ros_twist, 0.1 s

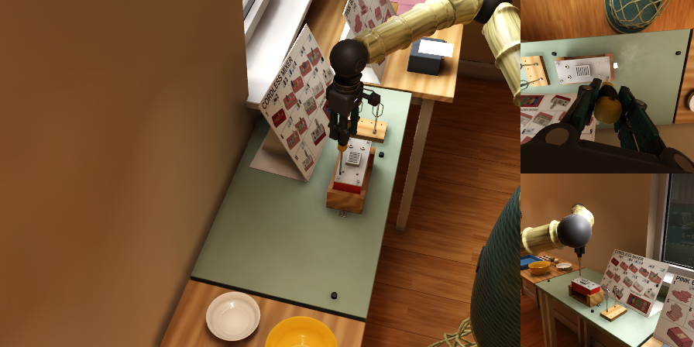R 605 -221 290, -2 1 -100, 22 97 0, 31. Base. Camera 286 888 1393, 31 -60 -74, -91 -42 -4

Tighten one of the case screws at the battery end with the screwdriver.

twist: {linear: {x: 0.010, y: -0.014, z: -0.004}, angular: {x: 0.09, y: -0.03, z: 1.87}}
gripper: {position: 0.022}
cmd_vel: {linear: {x: 0.000, y: 0.000}, angular: {z: 0.00}}
